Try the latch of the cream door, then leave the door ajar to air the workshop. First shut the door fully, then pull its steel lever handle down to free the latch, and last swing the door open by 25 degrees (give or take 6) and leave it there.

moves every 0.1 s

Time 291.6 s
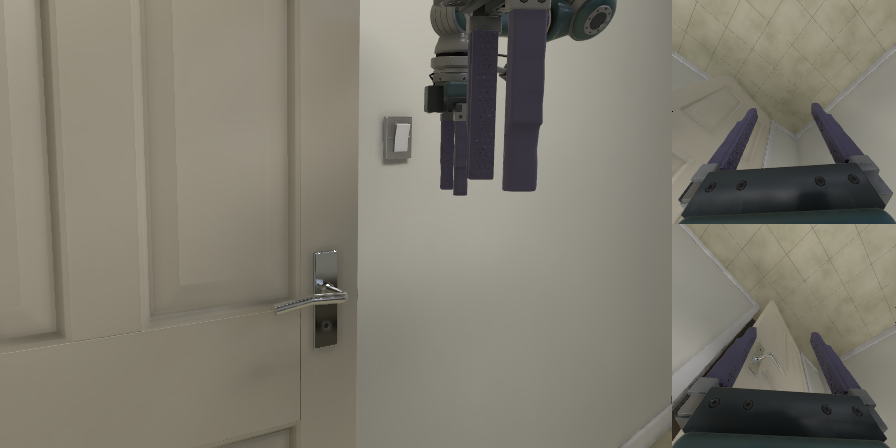C508 R544525498500600500504500400080e593458522 L528511362500600500504500400080e579446339

R500500500500500500480
R497498500502499501500
R493495500504497503500
R488492499506494506500
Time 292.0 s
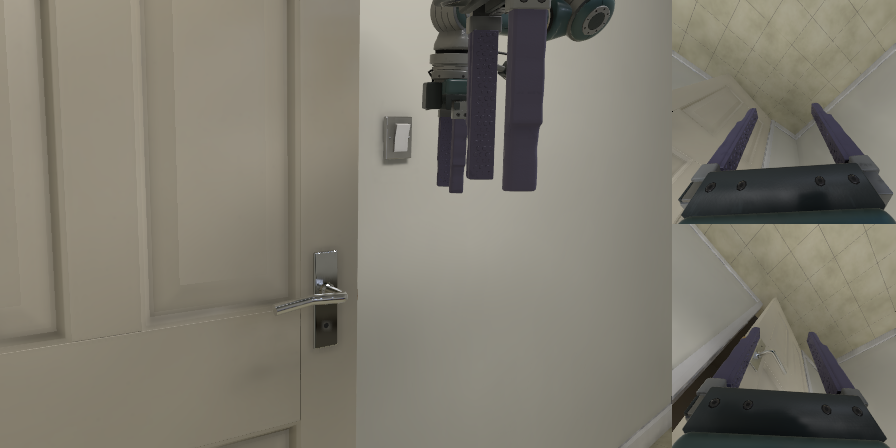C508 R542524498497600504507504400066e592458522 L528511362500600500504500400080e579446339

R484489499509492508500
R479486498511491510500
R477484498512490511500
R477484498513489511500
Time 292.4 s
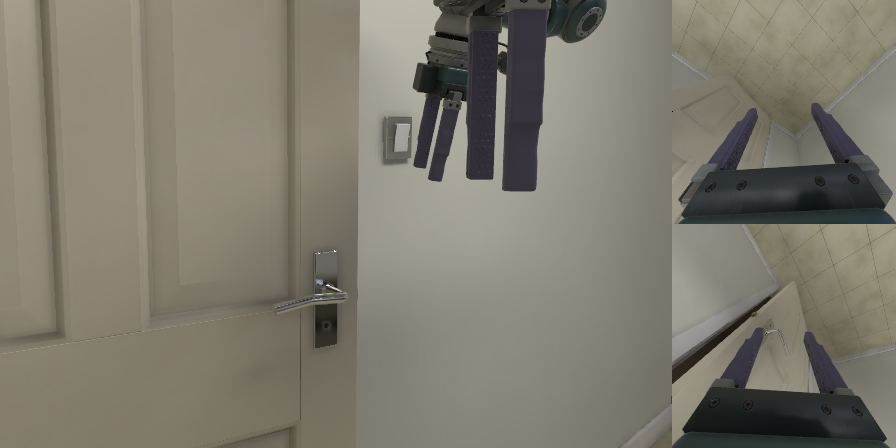C508 R533518497481596518519522404060e589459520 L528511362500600500504500400080e579446339

R477484498513490511500
R476483497513490511500
R477483497513489511500
R477483497513489511500
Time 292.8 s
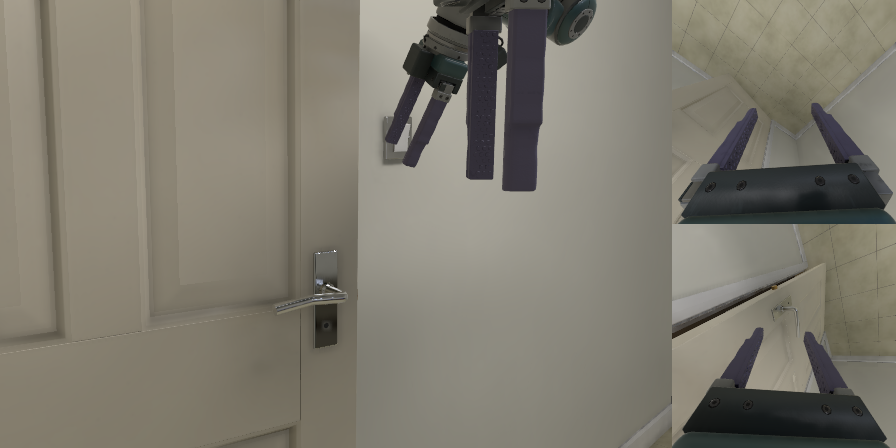C508 R524511496463587532528543414060e584460517 L528511362500600500504500400080e579446339

R477483497513489511500
R477482497512490511500
R477482497512490511500
R477482496513489511500
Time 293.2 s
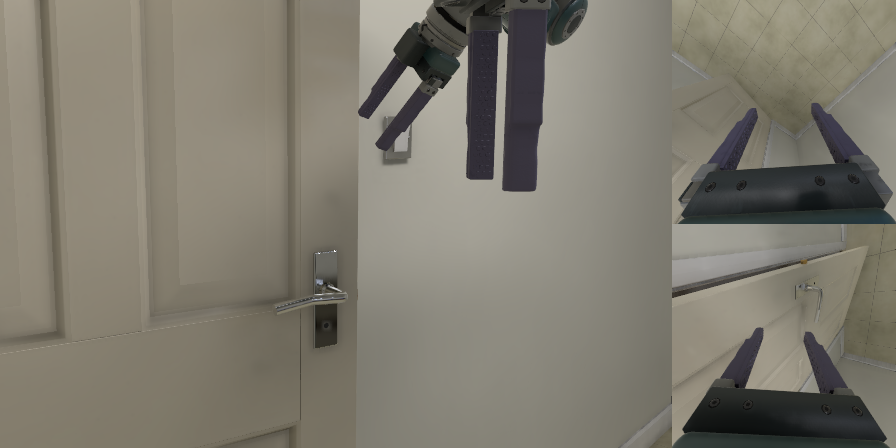C508 R514503494444573540531563429060e581461515 L528511362500600500504500400080e579446339

R477482495513489511500
R477482496512489511500
R477482496512489511500
R478482496513490511500
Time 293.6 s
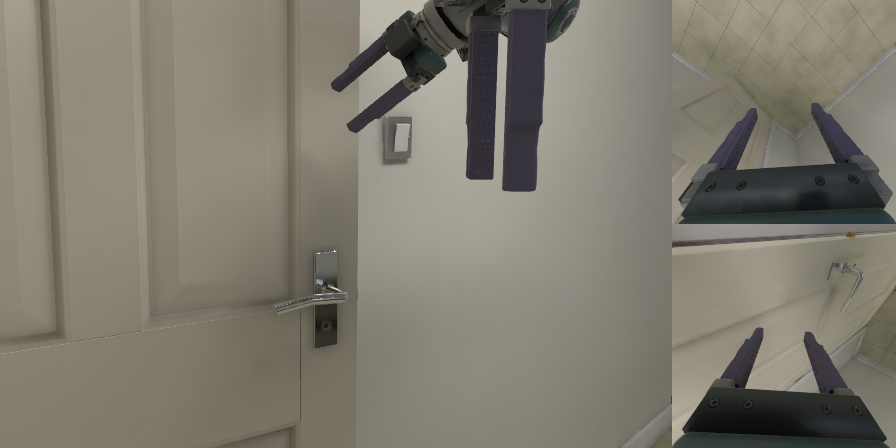C508 R504496493428555541530579447060e578460515 L528511362500600500504500400080e579446339

R481484495511491510500
R484487496509493508500
R488490497507494506500
R493494498504496503500
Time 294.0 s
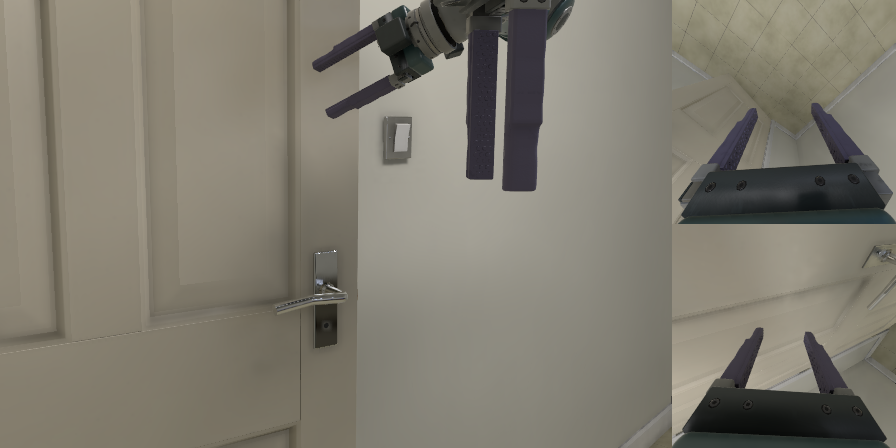C508 R498491491418542540526588460060e576460514 L528511362500600500504500400080e579446339

hold
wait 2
R500501500 L500501500
R500505500e498503500 L500504500e500504500
R500509500e498508500 L500509500e500509500
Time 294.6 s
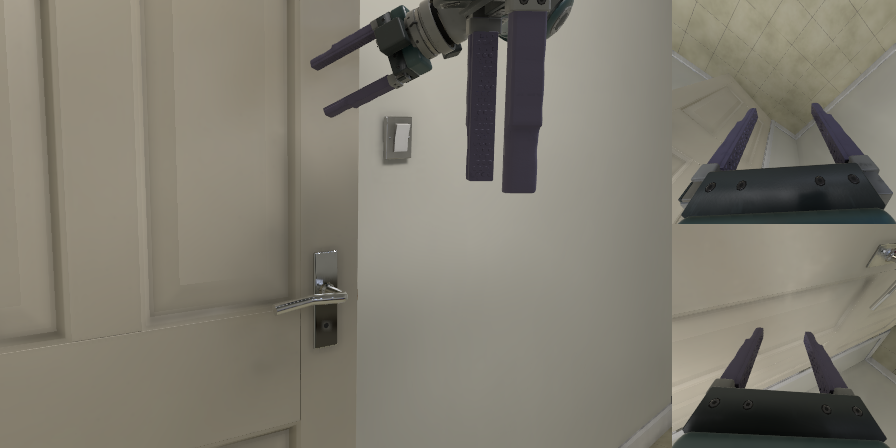C508 R498491491418542539526588461060e575460515 L528512362500600500504500400080e579447339

R500513500e499514500 L500514500e500514500
R500517500e500518500 L500517500e500518500
R500522500e500521500 L500521500e500521500
R500525500e500522499 L500525500e500523501
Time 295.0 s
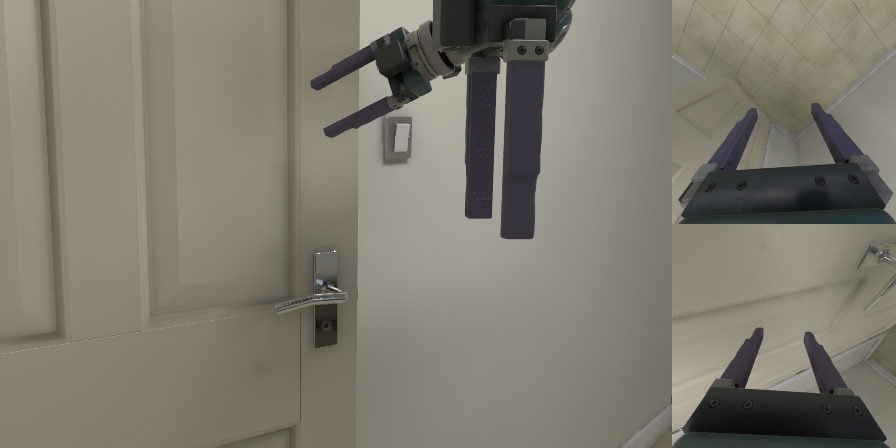C508 R498498491418542539526588461060e575467515 L528519362500600500504500400080e579454339

R500525500e501522499 L500526500e500523501
R500524500e501522499 L500525500e500522501
R500522500e500521499 L500522500e500521500
R500521500e500521500 L500521500e500521500
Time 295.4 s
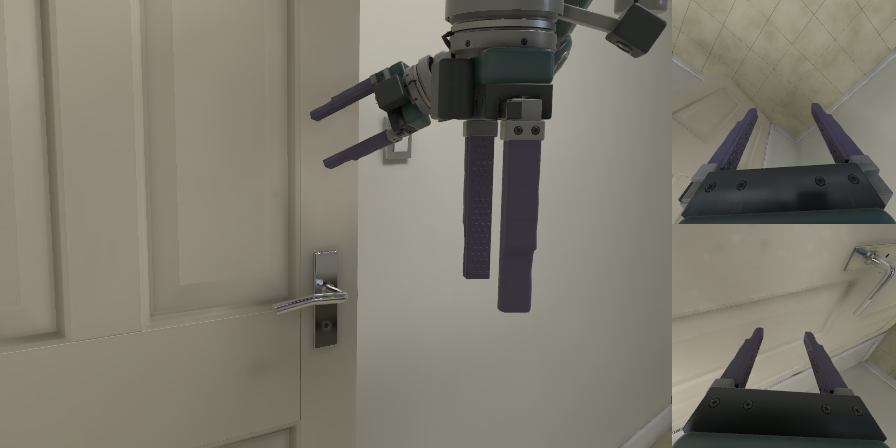C508 R498509491418542539526588461060e575476514 L528530362500600500504500400080e579464340

R500520500e500521500 L500519500e500521499
R500520500e500521500 L500520500e500521500
R500520500e500521500 L500520500e500521500
R500521500e500521500 L500521500e500521500
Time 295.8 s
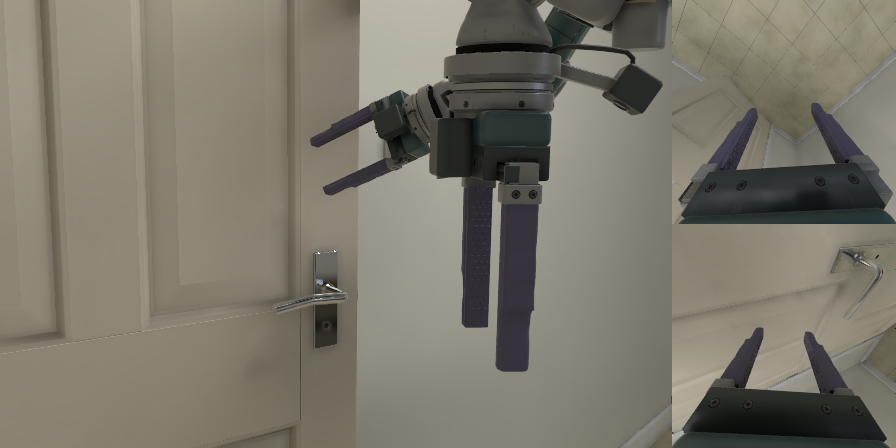C508 R498517491418542539526588461060e575485514 L528538362500600500504500400080e579473340

R500521500e500521500 L500520500e500521499
R501523500e500522500 L500522500e500522500
R500521500e500522500 L500521500e500522500
R500522500e500522500 L500522500e500522500
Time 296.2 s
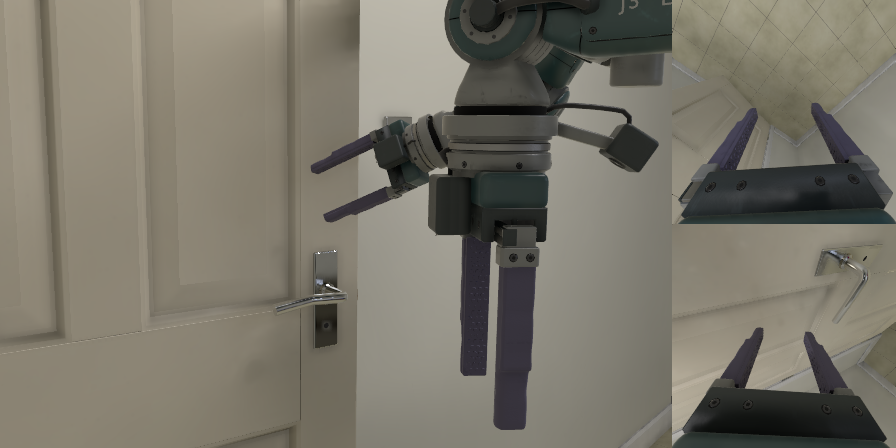C508 R498526491418542539526588461060e576494514 L528547362500600500504500400080e579482340

R500521500e499521500 L500521500e500521500
R500522500e500521500 L500522500e500521500
R500520500e500521500 L500521500e500521500
R500521500e500522500 L500522500e500521500
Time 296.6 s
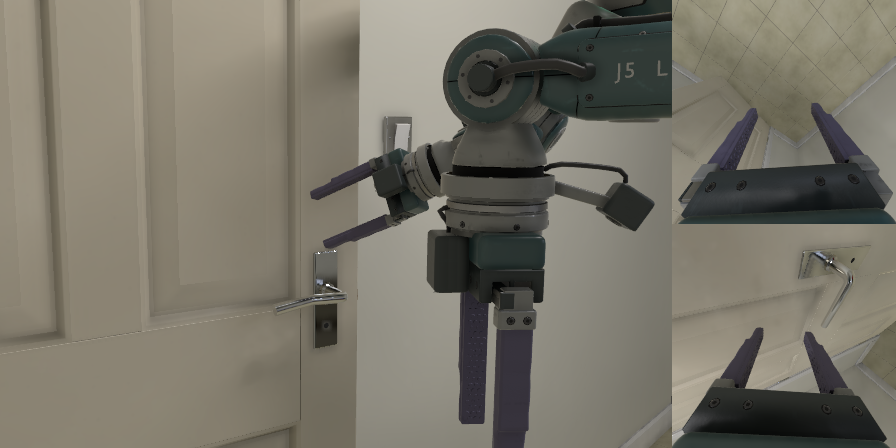C508 R498535491418542539526588461060e576503514 L528556362500600500504500400080e579490340

R500521500e500522500 L500521500e500521500
R500522500e500522500 L500521500e500522500
R500522499e500521500 L500521500e500522500
R500521500e499521500 L500521500e500521500
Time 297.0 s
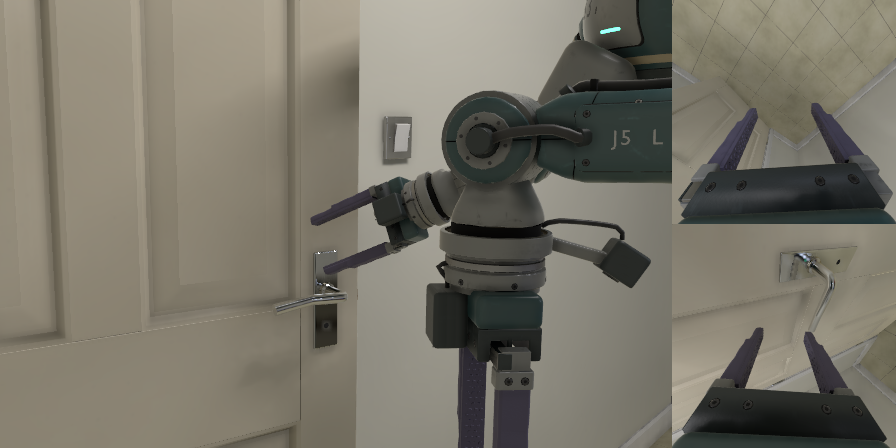C508 R498545491418542539526588461060e575512514 L528565362500600500504500400080e579500340

R500520500e500521500 L500521500e500521500
R500520500e500521500 L500521500e500521500
R500522500e500521500 L500522500e500521500
R500521500e500521500 L500521500e500521500
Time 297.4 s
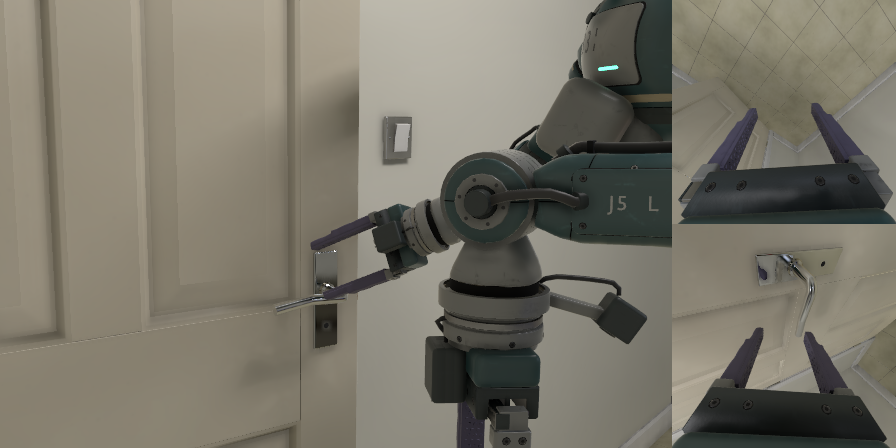C508 R498553491418542539526588461060e575521514 L528574362500600500504500400080e579508340

R500519500e500521500 L500518500e500520499
R500515500e499520501 L500515500e500519498
R500510500e499514501 L500510500e500514499
R500505500e499507501 L500505500e500507500
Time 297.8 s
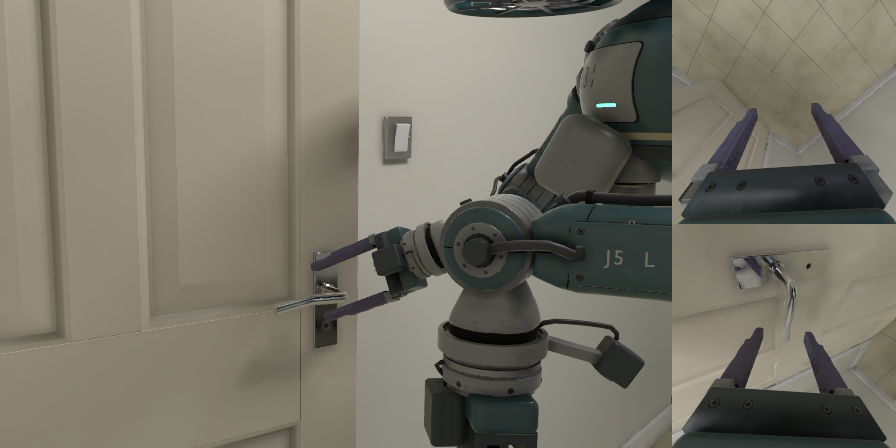C508 R498560491418542539526588461060e575529515 L528581362500600500504500400080e579516339

L500502500
hold
hold
R489508505500500500460
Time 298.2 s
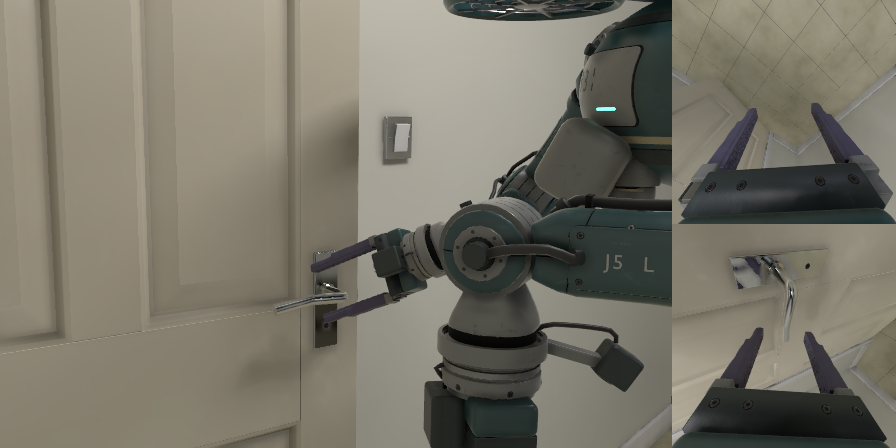C508 R497560491418542539526588461060e575529515 L528581362500600500504500400080e579516339

R479514510500500500460
R475515513500500500460
R478513511
R484509508500500500460
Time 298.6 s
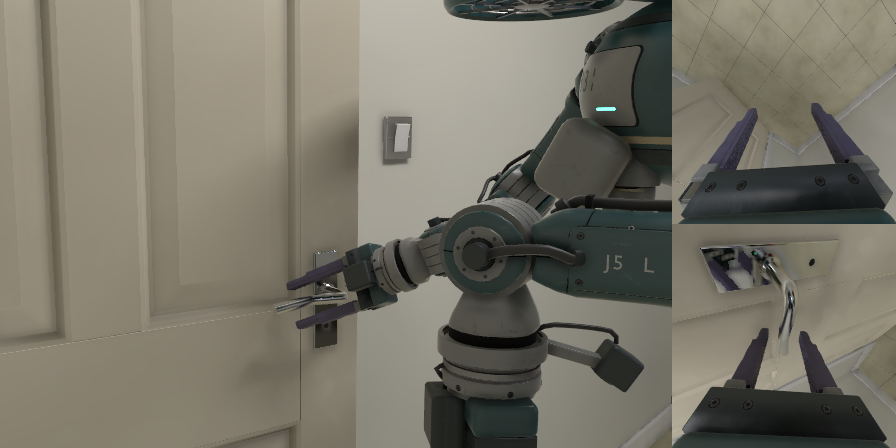C508 R488566496418541540526588461040e572528513 L528581362500600500504500400080e579516339

R491505505500500500460
R496502502500500500464
hold
hold
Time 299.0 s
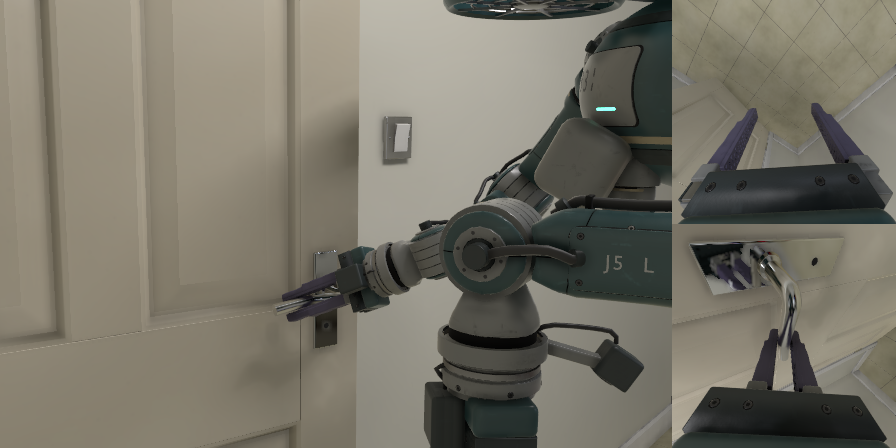C508 R486567497418542540526588461017e571528513 L528581362500600500504500400080e579516339

hold
hold
R497501503499499501500
R495501508
R490501515499498501500
